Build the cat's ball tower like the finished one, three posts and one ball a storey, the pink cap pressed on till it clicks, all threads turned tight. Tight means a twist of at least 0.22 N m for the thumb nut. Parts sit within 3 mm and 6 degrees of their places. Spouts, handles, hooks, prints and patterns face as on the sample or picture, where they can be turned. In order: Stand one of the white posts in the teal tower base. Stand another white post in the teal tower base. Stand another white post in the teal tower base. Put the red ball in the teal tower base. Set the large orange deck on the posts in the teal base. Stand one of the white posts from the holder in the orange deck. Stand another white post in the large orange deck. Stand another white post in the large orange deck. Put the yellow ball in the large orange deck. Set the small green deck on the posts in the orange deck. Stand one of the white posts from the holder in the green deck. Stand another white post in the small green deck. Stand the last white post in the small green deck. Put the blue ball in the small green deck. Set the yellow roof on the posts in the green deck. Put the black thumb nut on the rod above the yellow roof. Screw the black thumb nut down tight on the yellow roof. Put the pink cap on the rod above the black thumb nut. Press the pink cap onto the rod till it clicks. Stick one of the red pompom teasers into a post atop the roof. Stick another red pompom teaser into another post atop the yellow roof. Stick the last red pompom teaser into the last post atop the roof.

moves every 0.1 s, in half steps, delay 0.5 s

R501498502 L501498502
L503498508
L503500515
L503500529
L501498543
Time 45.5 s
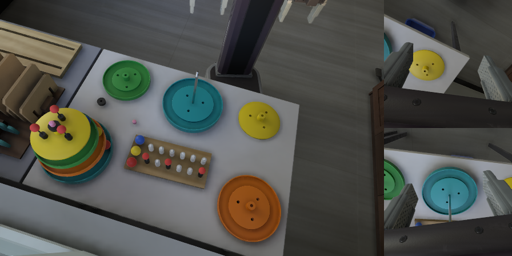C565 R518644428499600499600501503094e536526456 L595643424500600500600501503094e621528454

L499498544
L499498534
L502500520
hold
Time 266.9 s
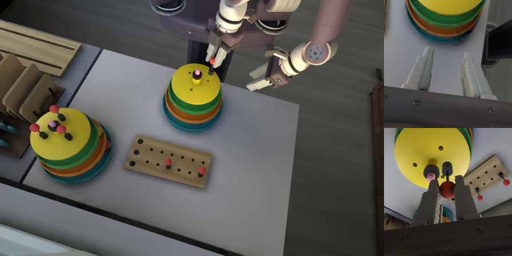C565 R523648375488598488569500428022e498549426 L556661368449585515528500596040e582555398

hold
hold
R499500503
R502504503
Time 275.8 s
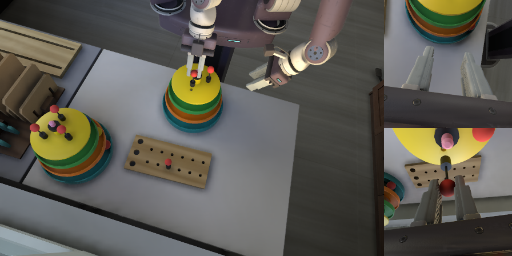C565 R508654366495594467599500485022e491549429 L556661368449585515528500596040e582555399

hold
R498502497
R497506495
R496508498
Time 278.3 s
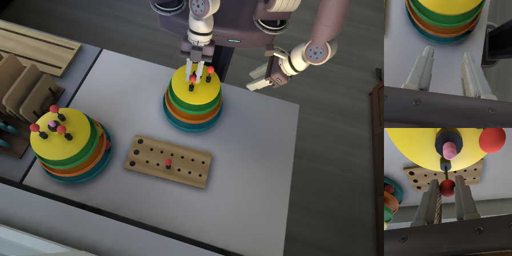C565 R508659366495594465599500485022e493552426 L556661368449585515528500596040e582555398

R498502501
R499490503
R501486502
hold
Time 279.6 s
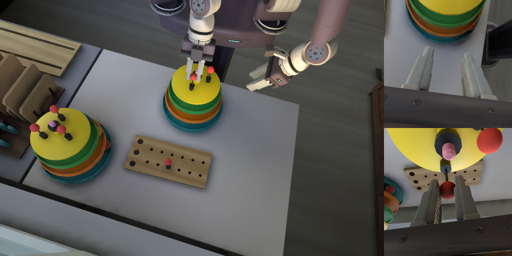C565 R508659366495594466599500485022e493551426 L556661368449585515528500596040e582555399

R498510501
R498512501
R497516499
R497518499
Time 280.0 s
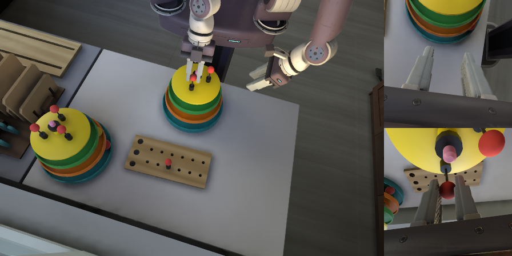C565 R508660366495594466599500485022e493552426 L556661368449585515528500596040e582555399

R499500498500500500500
R498500501
hold
hold
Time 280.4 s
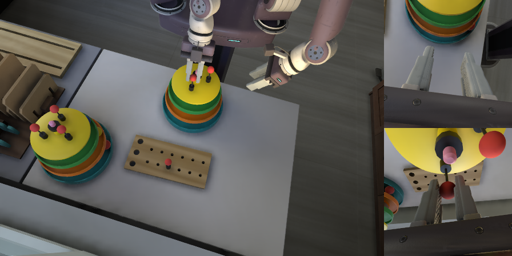C565 R508660366495594465599500485022e493552426 L556661368449585515528500596040e582555398

hold
hold
R498498501503500501500
R498494501500500500500
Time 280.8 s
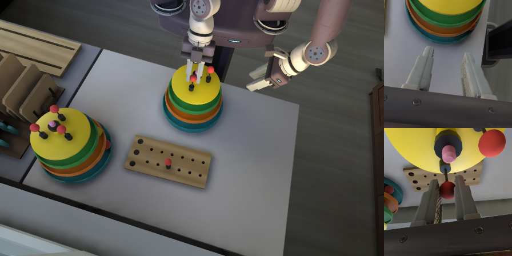C565 R508660366495594465599500485022e493552426 L556661368449585515528500596040e582555399

R500490500
R500490500
hold
hold
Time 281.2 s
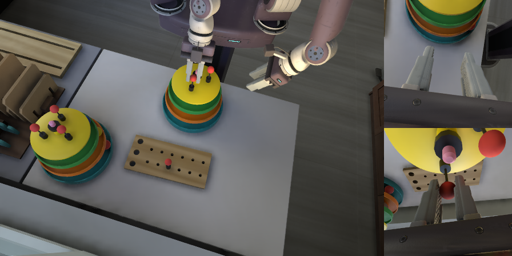C565 R508660366495594465599500485022e493552426 L556661368449585515528500596040e582555399

hold
R501500502
hold
R502502503503500501500
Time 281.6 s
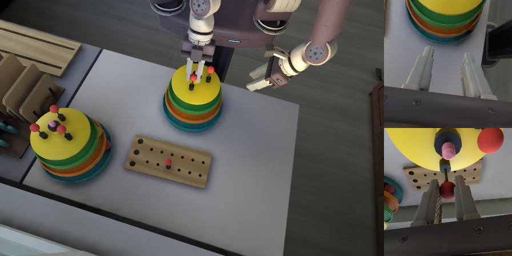C565 R508659366495594465599500485022e493552427 L556661368449585515528500596040e582555399

R499504503
R499508503
R498510501
R499510503
R498510504
R497514502
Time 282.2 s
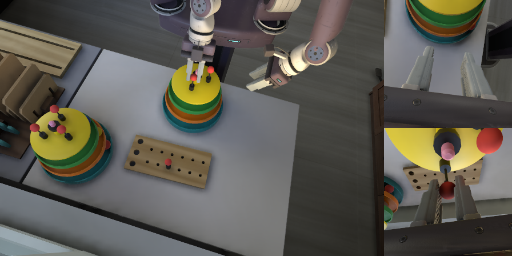C565 R509659366495594466599500485022e493552426 L556661368449585515528500596040e582555399

R497516502
R497518502
R499500498500500500500
R497500499
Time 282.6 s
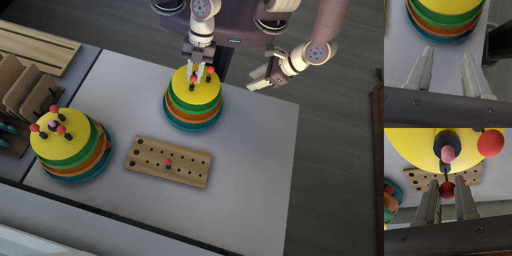C565 R509660366494594466599500485022e494552425 L556661368449585515528500596040e582555399

hold
R498500501
hold
hold
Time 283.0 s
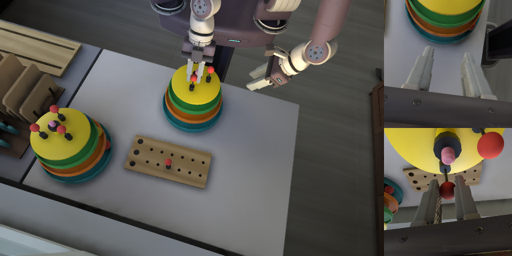C565 R509660366495594465599500485022e493552426 L556661368449585515528500596040e582555398

R498500501503500501500
R497506502
R498510504
R498514504
